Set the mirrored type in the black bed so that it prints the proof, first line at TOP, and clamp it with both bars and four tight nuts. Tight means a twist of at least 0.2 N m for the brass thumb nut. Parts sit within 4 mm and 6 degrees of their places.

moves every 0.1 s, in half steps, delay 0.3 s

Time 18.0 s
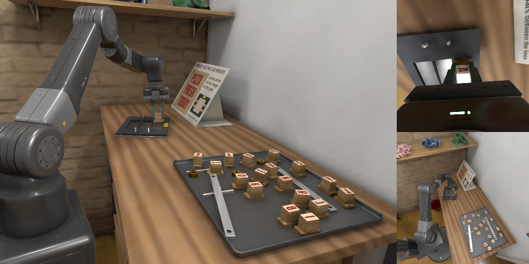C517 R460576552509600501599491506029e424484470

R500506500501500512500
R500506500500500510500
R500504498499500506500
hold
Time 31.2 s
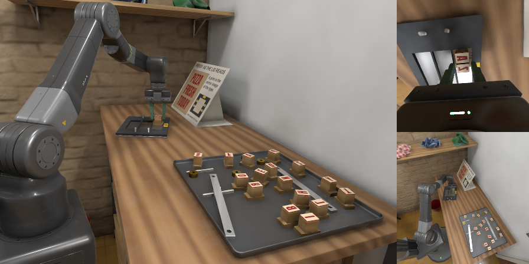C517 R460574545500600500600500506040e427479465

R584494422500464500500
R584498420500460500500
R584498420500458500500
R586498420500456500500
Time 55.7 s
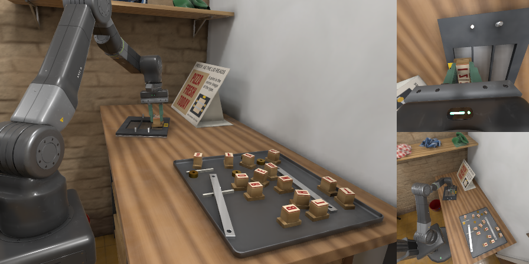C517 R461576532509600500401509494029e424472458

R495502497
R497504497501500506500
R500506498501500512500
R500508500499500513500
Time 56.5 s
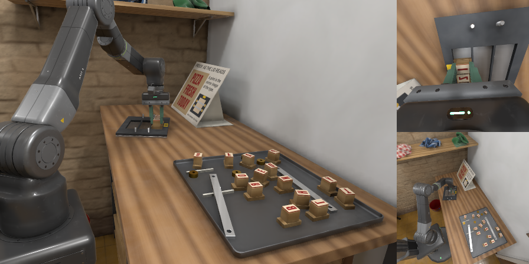C517 R461578532501600499400501494029e427474459

R500498498
hold
hold
hold
R499498496500500500511
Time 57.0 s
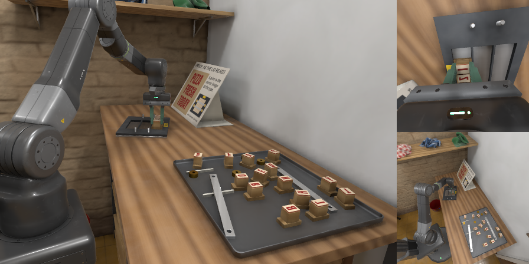C517 R461578532500600499400500494029e427474460

hold
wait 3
R500498498
R500490498
R500468498
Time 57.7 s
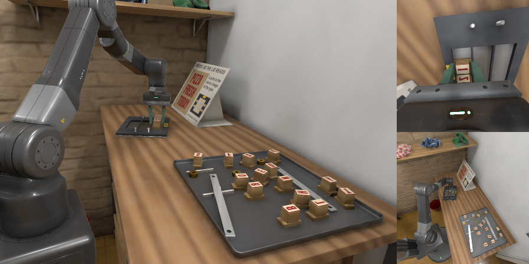C517 R461578532500600499400500494040e427474459

R508450492
R535448473502504500503
R563458454500510500500
R581476442500516502500
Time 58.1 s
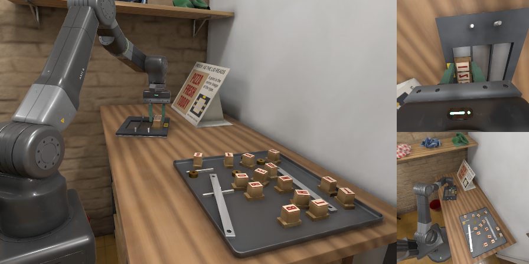C517 R463572531500600499400500494040e427472457

R587492436500522500500
R589500435500526500503
R587500436500526500500
R589498435500526500500
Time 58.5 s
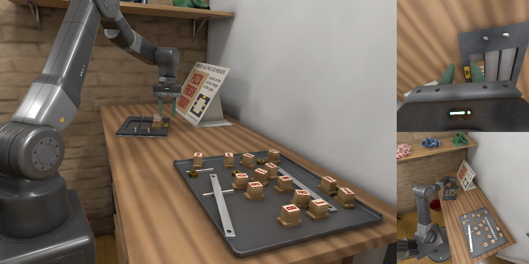C517 R478567521500600500400500505043e434468450

R589496435500526498500
R589496435500526498500
R589498435500526498500
R589500435500526500500
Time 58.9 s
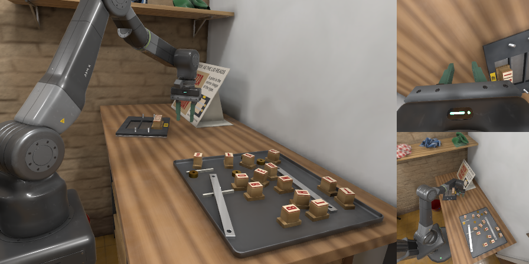C517 R497568508500600500403500525043e443468445

R589500435500524500500
R589498435500524500500
R589498435500526498500
R589498435500526498500
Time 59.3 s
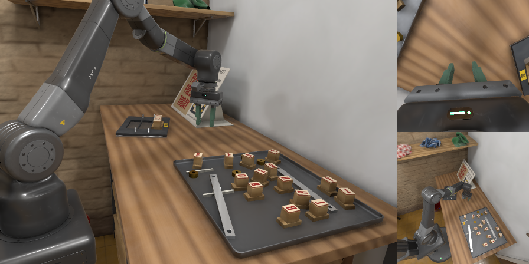C517 R516568494499600500409500542043e452469441

R587498436500526500500
R587498436500526500500
R588498438500526498500
R590500437500526498500
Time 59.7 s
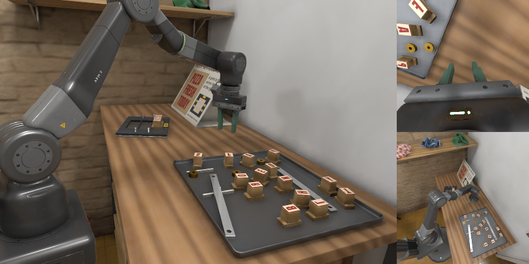C517 R536567481499600500419499559043e463473437

R588500438500524498500
R584498439500520500500
R573498445500514500500
R556498458500508498500
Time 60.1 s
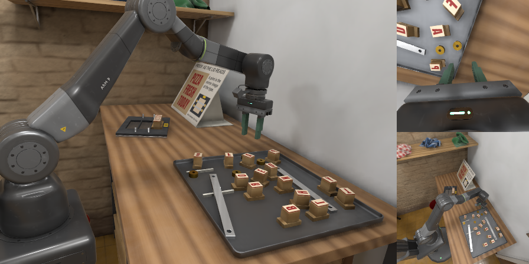C517 R555568468500600500432500573043e475479433

R535498473
R514498488
R503500497500500500500
R498498500
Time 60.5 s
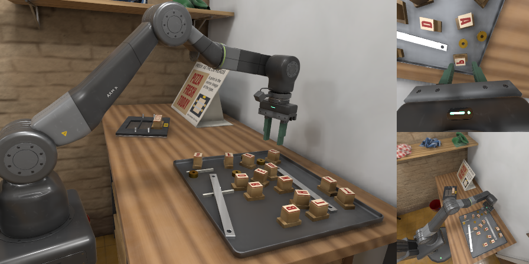C517 R568567459500600500437500578043e483485430

hold
R496504501
R496522501
R496536501
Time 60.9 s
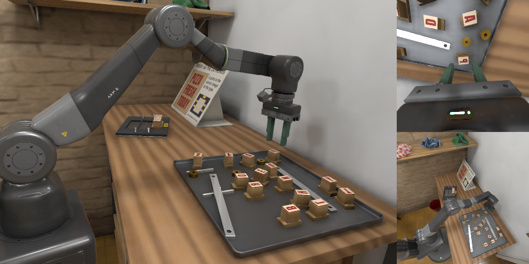C517 R568567458500600500437500578043e483485430

R496542501
R498538500
R498532499
R498522499
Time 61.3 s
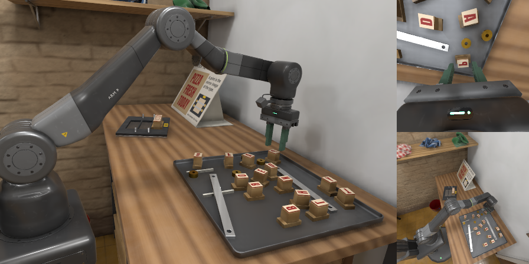C517 R568574459500600500437500578043e484487430

R498510499
hold
hold
R498498499500500500460
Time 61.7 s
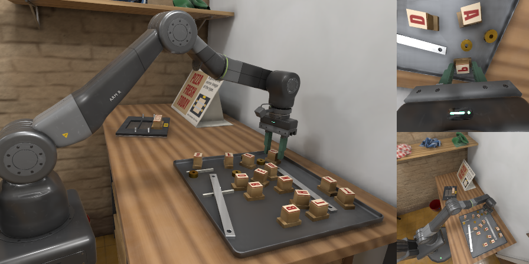C517 R568579459500600500437500578043e485489431

R498498499500500500460
R498498500500500500460
hold
R498498500500500500470
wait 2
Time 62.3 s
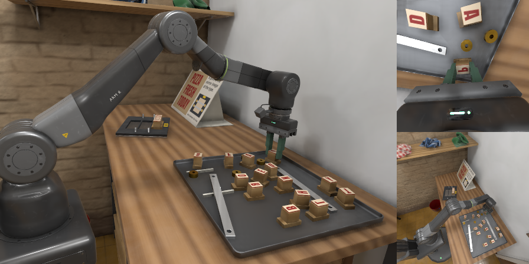C517 R568579459500600500437500578029e485489431

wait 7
R496472499
R492444502
R475428514500506498500
R454434530500514498500
R426458544500530498500
R410484554500546500500
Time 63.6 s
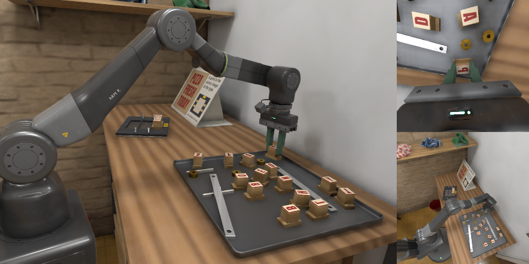C517 R567572459500600500438500578029e482484430

R403496560502558500500
R401498561501562498500
R401498561501564498500
R401498561501564498500
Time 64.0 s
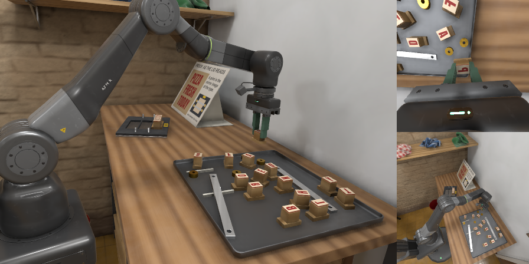C517 R551565469501600500460501592029e469475433

R403498560503564497500
R401498559504564499500
R401498559504564499500
R403498560503564497500
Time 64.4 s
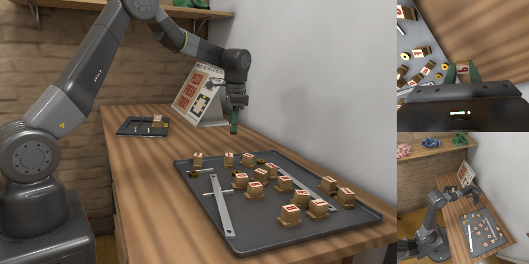C517 R530565482503600499506500600029e456468436

R403500560503566497500
R403498558506566499500
R403498558506564499500
R403498558504564499500
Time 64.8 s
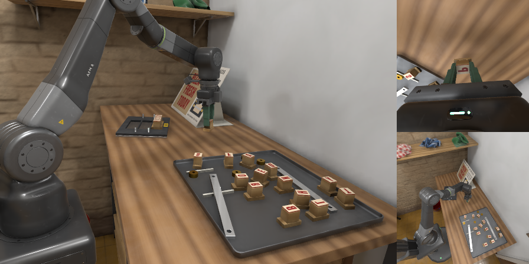C517 R510565496505600500551498586029e445465439

R403500558504564499500
R403498558506564499500
R403498558506562499500
R405500558506556499500
